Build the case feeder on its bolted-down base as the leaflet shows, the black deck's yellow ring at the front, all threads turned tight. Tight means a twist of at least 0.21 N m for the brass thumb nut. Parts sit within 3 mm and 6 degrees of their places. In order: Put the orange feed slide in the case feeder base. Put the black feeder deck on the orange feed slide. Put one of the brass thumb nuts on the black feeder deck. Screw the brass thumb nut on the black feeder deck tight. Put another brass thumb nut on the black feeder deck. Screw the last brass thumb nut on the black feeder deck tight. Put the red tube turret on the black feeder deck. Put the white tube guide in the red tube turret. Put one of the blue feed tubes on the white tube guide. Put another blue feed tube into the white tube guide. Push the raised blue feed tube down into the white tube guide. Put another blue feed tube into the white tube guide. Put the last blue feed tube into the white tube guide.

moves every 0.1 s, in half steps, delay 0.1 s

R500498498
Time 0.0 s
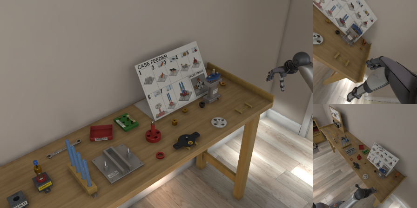C537 R634718579500600500457500590081t513490603i518589604m503590605r489590602e676722510

hold
R500500498e506482486
Re510470476
Re512460470
Re512458472
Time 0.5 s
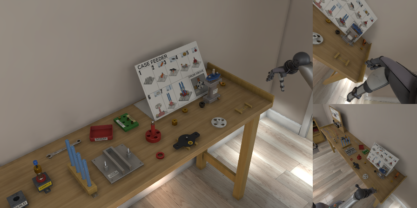C537 R635718579500600500457500590081t513490603i518589604m503590605r489590602e677720509

Re512454472
Re512452472
Re512450472
Re510448474
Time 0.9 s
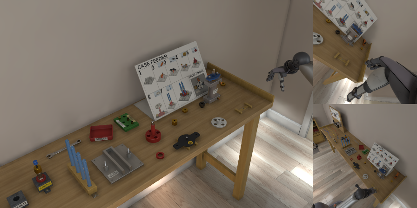C537 R635718579500600500457500590081t513490603i518589604m503590605r489590602e679712504

R498500498e510448476
Re508446476
Re508444478
Re508442480
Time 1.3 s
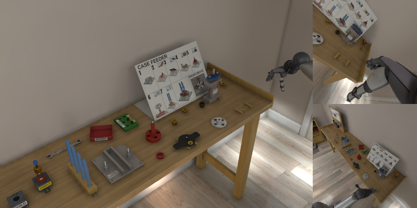C537 R634719579500600500457500590081t513490603i518589604m503590605r489590602e681703499

Re508442482
Re506442484
Re504442486
Re502442488
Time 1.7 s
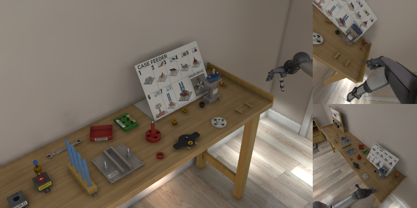C537 R634718579500600500457500590081t513490603i518589604m503590605r489590602e682693496

Re502442490
Re502444492
R500500498e502446494
Re500448496
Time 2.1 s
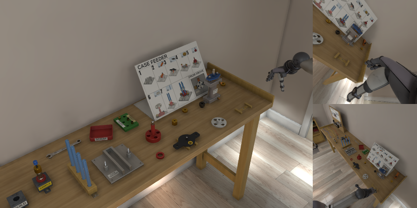C537 R634718579500600500457500590081t513490603i518589604m503590605r489590602e683683494

Re498448496
Re498448498
Re498448500
Re498450502
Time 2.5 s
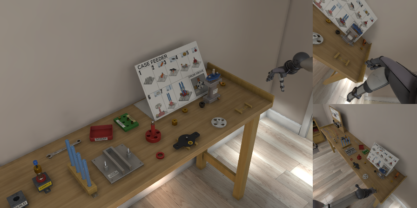C537 R634719579500600500457500590081t513490603i518589604m503590605r489590602e683674494

Re496452502
Re496452504
Re496452506
Re496452506
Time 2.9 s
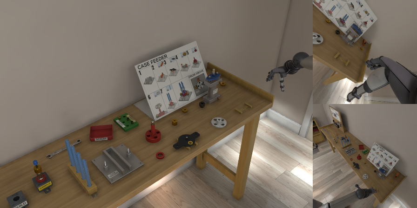C537 R634719579500600500457500590081t513490603i518589604m503590605r489590602e682665494

Re494454508
Re494454508
Re494454508
Re494456510
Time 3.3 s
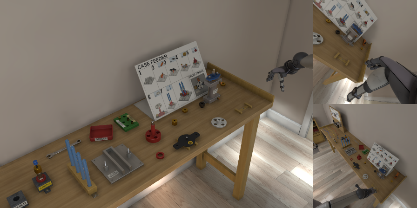C537 R634719579500600500457500590081t513490603i518589604m503590605r489590602e681657495

Re494462510
R500498498e494468508
Re494474506
R500496498e496478506
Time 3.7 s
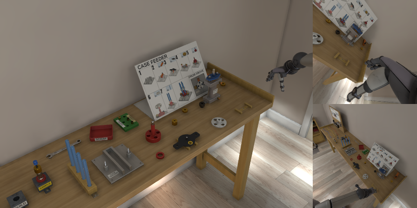C537 R634719579500600500457500590081t513490603i518589604m503590605r489590602e680650497

Re496482506
hold
Re498488504
hold
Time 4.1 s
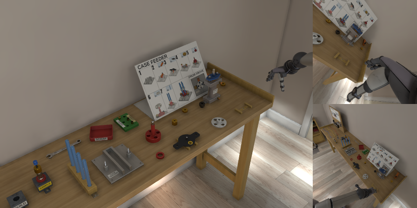C537 R634718579500600500457500590081t513490603i518589604m503590605r489590602e679647498

hold
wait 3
Rr500498500
Ri501500500m501500500r500479500
Ri502500500r501454487
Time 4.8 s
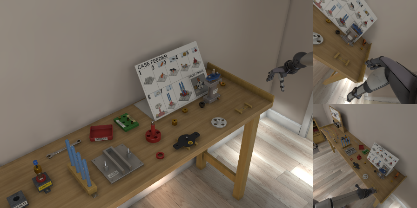C537 R634718579500600500457500590081t513490603i518589604m503590605r489589602e679646498

Rm502500500r502450465
Rr502467455
Rr501490469
Rr501498486
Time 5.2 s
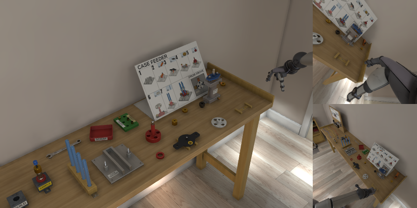C537 R634718579500600500457500590081t513490603i520589604m505590605r491535571e679646498

Rr500500495
B501500500
B507501500
B517503499
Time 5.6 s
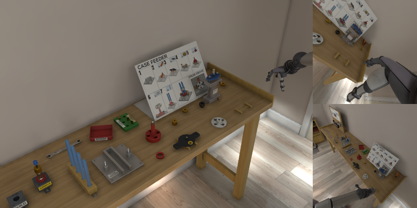C537 R634718579500600500457500590081t513489603i520589604m505590605r492534556e679646498

B528505499
B539507499
B549508499
B556509498
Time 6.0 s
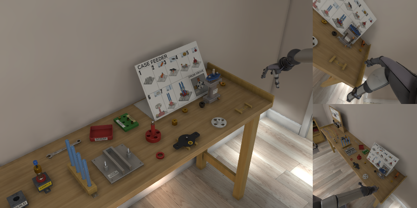C537 R629718587500600500457500590081t513489603i520589604m505590605r491534556e673646507

B561510498
B564511497
B566511497
B565511498
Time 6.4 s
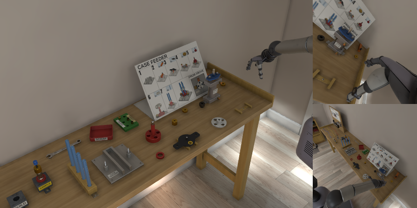C537 R615718610500600500458500591081t513489603i520589604m505590605r491534556e658646529

B562510498
B557509498
B550508498
B541507499
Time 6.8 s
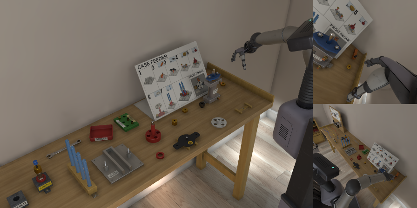C537 R600719633500600500458500591081t513489603i520589604m505590605r491534556e644646551

B532506499
B521504500
B510502500
hold
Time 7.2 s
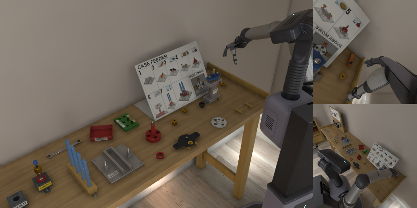C537 R592719645500600500459500591081t513489603i520589604m505590605r491534556e636646563

hold
hold
hold
hold
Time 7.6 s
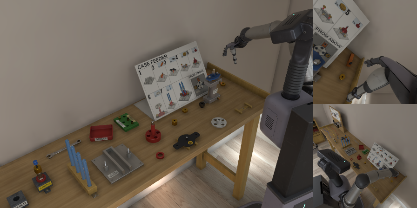C537 R592718645500600500459500591081t513489603i520589604m505590605r491534556e635646564

hold
hold
R492510508500502502500t500502501i500496501m500498500
R484526522498502504500t500511501i500486501m500489500
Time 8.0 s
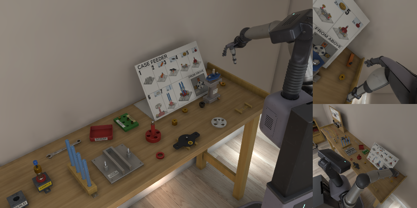C537 R592718645500600500459500591081t513489603i520589604m505590605r491534556e635646564

R474548540496504508500t500511501i500486501m500488500
R466562554496506510500t500513500i500489500m500488500
R461572564496506512500t500511500i500490500m500488500
R459576566498506512500t500513500i500489500m500488500
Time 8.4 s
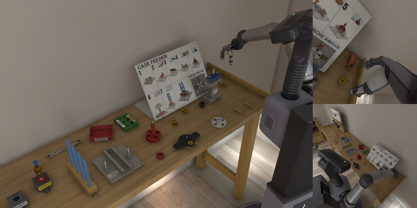C537 R588725651496600498461500592062t513501605i520574606m505578605r491534555e633651571

R461578564496508512500t500514500i500489500m500488500
R463574562496508512500t500512500i500489500m500488500
R466566554498506510500t500509500i500494500m500495500
R470554546498504510500t500503500i500496500m500495500
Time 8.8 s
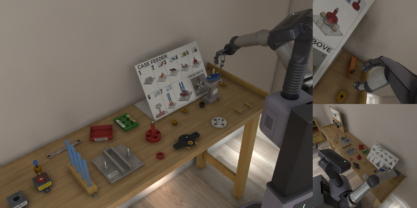C537 R581739663489599495465501594033t513516605i520561606m505563605r491534555e628665583

R478540534500504508500m500499500
R484528522t500505499i500496499m500495499r500500499
R490514510500502502500t500502500i500499500m500498500r500499500
Rt500506499i500497499m500497499r500500499
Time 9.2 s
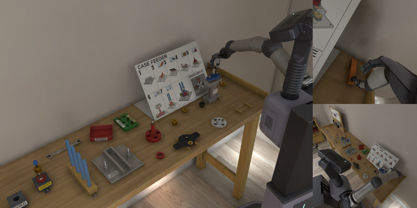C537 R576747670484599494467500594024t513521604i520557605m505559605r491534555e626677590

R498500500t500499500i500501500m500500501r500500501
hold
R500498498m500501500
hold
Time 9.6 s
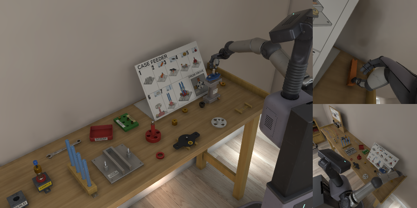C537 R576748670484599494467500594021t513523604i520556605m505557606r491534556e626679590

hold
R500512498
R500528498502500502500
R500544498
R500548496
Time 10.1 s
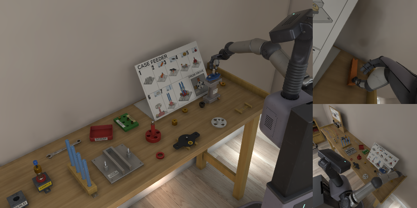C537 R576750670484599495467500594023t513522604i520556605m505557605r491534556e626680591

R500540498500500500500
R500530498
R500516498
hold
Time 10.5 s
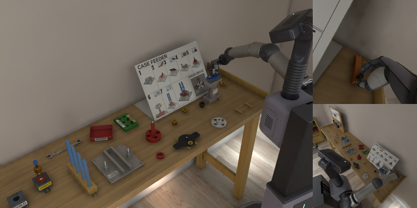C537 R576758671483598495467500594023t513522604i520556605m505557605r491534556e625684592

hold
hold
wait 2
R500496496
hold
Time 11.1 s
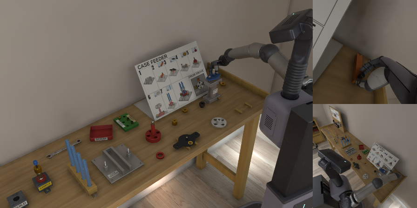C537 R576759670483598495467500594023t513522604i520556605m505557605r491534556e625684592

hold
hold
Rt500504500i500497500m500496500
Ri500496500
Rt500504500i500496500m500496500
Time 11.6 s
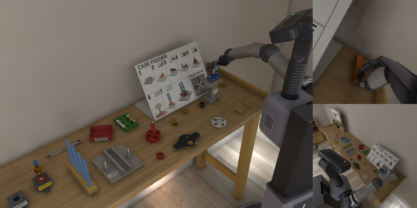C537 R576759670483598495467500594019t513523604i520555605m505555605r491534556e625684592

Rt500504500i500495500m500495500
Ri500495500
Rt500503500i500495500m500495500
Rt500504500i500495500m500495500
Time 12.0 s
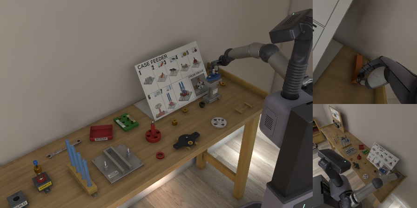C537 R576759670483598495467500594010t513527604i520549605m505551605r491534556e625684592

Rt500499500i500495500m500501500
Rt500503499i500499499m500499499r500500499
R500498496t501509497i499497498m500496498r500500498
Rt501514496i499496498m499494498r500500497
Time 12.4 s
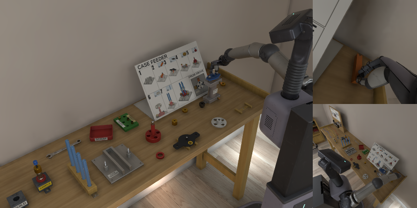C537 R576759670483598495467500594009t513527604i520547605m505550605r491534555e625684592

Rt501510497i499497499m499495498
R498494498i499496499r500500498
R500484498504500500500r500500498
R504470498508500500500i499495498r500500498
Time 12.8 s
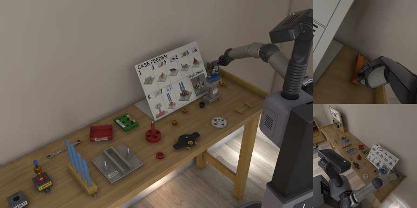C537 R576758670483598495467500594006t513529604i520547605m505549605r491534553e625684592

R512464498518504502500
R522464498526506506500t500509497m500494497r500500498
R534472498536502510500r500500498
R544478496540492512500t500510497i499494498m500493497r500501498
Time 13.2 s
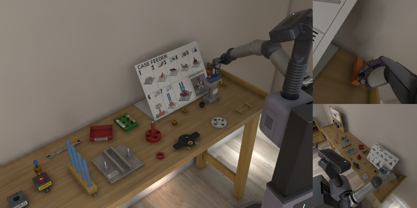C537 R578753671481598506469488594006t513530604i520547605m505549605r491534550e626677590

R550480492536478512500t500512496i499493497r500501498
R548476488530466512500r500501498
R540466484522456512500
R534460480514450510500r500501499
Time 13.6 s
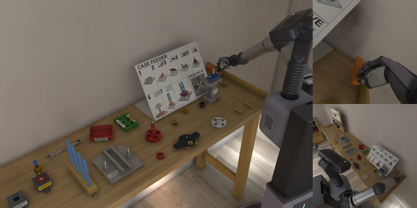C537 R586750670472593523459467585005t513530604i520546605m505549605r491535548e640671592

R530452476508448506500
R528448474504448502500
R526442472502448498500
R524436470500450494500
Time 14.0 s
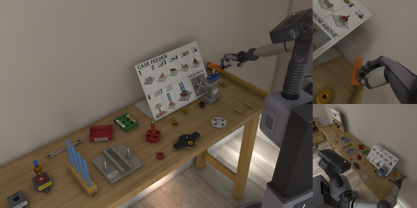C537 R590742666463591517436462567005t513530604i520546605m505549605r491536547e669678597

R522426462496450490500
R514418450494450486500
R503410438494456482500
R495404428494466478500
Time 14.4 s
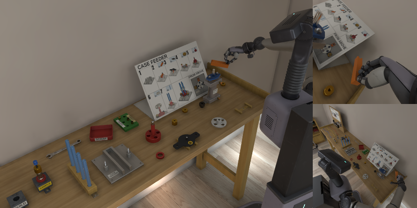C537 R594729659466594504417468545005t513530604i520546605m505549605r491536547e681686597

R487404420494480474500
R481408416494494472500
R473412412496510472500
R469420412496524474500e476404446
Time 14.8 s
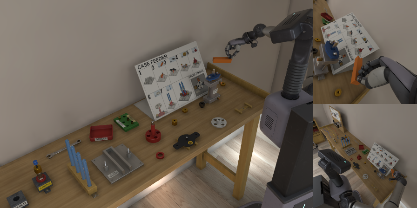C537 R593713645480598498409482536005t513530604i520546605m505549605r491536547e680675593

R467432414498536476500e467402438
R469446424498544480500
R473462438498544484500i498495498m500492496
R478476452500538488500
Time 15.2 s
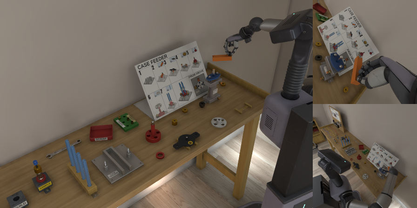C537 R588702631494600499417495555005t513530604i520546605m505549605r491536547e675658582

R482488464500530490500
R486498476500520492500
R490500486500512496500
hold
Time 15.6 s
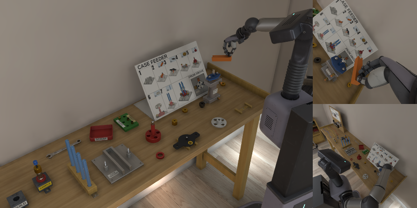C537 R585700625500600500427500569006t513530604i520547605m505549605r491536547e668648574

hold
hold
hold
B501504506
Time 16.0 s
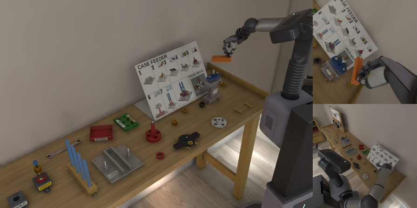C537 R585701625500600500428500570006t513530604i520547605m505549605r491536547e667648573

B502510516
B503518528
R492500496 B504525539
B506531550
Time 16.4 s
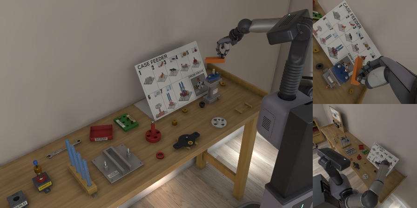C537 R573700621500600500424500565006t513530604i520547605m505549605r491536547e660648573

B506537559
B507542566
B507545571
B507547576
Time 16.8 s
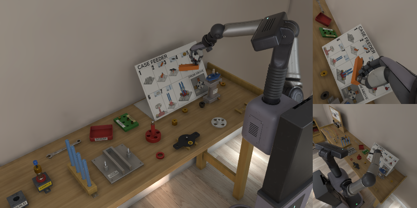C537 R536701604500600500414500551006t513530604i520547605m505549605r491536547e632648573

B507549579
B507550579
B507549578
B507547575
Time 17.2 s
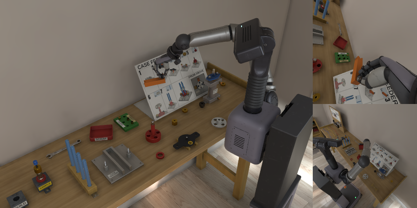C537 R494701573500600500404500529006t513530604i520547605m505549605r491536547e596648565

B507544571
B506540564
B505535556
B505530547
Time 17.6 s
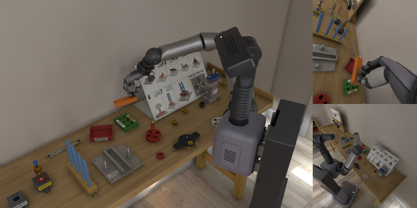C537 R465701538500600500400500509006t513530604i520547605m505549605r491536547e565648551

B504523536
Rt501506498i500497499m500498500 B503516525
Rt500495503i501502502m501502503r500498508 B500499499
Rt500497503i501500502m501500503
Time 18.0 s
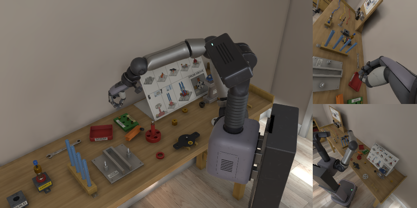C537 R453701519500600500400500500000t513537602i519544604m505543603r491536547e549648540

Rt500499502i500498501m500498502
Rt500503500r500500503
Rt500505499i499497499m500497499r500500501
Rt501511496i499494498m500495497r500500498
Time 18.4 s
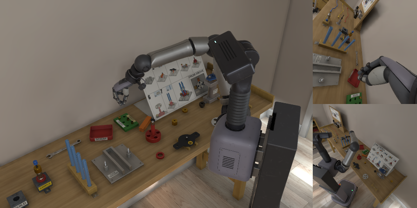C537 R456701525500600500400500502000t513534605i520543606m505543606r491534555e552648543

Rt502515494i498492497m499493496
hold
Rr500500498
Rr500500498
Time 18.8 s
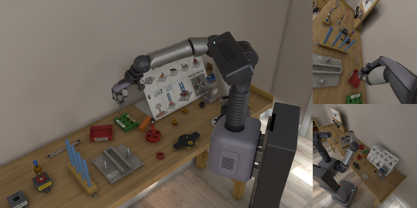C537 R456701524500600500400500502000t512537604i520542605m504541605r491534553e552648542

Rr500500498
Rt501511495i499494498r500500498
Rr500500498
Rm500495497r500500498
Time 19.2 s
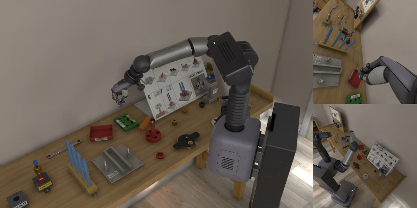C537 R456701524500600500400500502000t512538603i520542605m504541605r491534551e552648542

Rr500501498
Rm500497498r500501498
Rt501508496i500501500
Rt500493501i501512503m500493491r500499500
Rt499474504i498534503m500490475r500499503
Rt498463502i496543499m499494464r500499505
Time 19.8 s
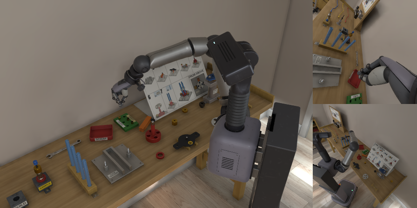C537 R456701524500600500400500502000t513536603i521543606m505541603r491535548e552648542

Rt498464499i493535496m500502468r500499505
Rt501474497i495520495r500500505
Rt501484496i496509497m501503494
Rt501492498m501501498
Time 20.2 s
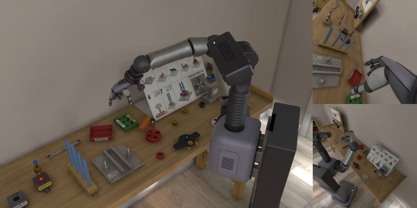C537 R456701524500600500400500502051t511497605i515586605m504536564r492533554e552648542

Ri498501500m501500499
B499501498
B494508491
B485520480
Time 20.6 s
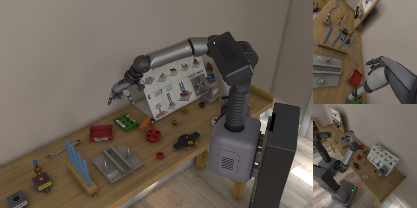C537 R456701524500600500400500502061t512489603i513590604m505537563r491534555e552648542

B476533468
B469542459
B466546454
B466546453
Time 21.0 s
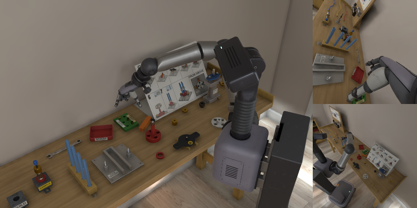C537 R465701519500600500401500510061t512489603i513589604m505537562r491534555e562647529

B469543456
B475536464
B482525474
B491512487
